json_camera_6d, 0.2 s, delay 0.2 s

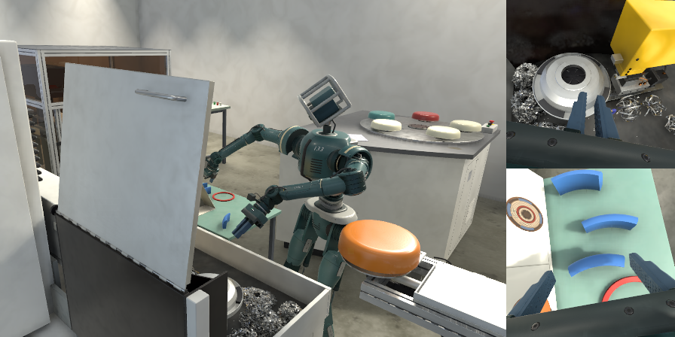R -301 93 2402, -39 74 54, 60 -24 77, 110. L -62 247 1458, -70 70 -16, -45 -26 86, 13. Base. Camera 1747, 3 -95 -32
{"right": {"position": [-0.301, 0.093, 2.402], "rotation": [-0.700, -0.624, 0.346, 0.596, -0.245, 0.765], "gripper": 0.110}, "left": {"position": [-0.062, 0.247, 1.458], "rotation": [-0.557, -0.671, -0.490, -0.447, -0.255, 0.857], "gripper": 0.013}, "base": [0.000, 0.000, 0.000]}

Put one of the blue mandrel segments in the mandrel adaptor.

{"right": {"position": [-0.301, 0.090, 2.418], "rotation": [-0.664, -0.651, 0.367, 0.631, -0.225, 0.742], "gripper": 0.110}, "left": {"position": [-0.062, 0.247, 1.458], "rotation": [-0.557, -0.670, -0.490, -0.447, -0.255, 0.857], "gripper": 0.013}, "base": [0.000, 0.000, 0.000]}
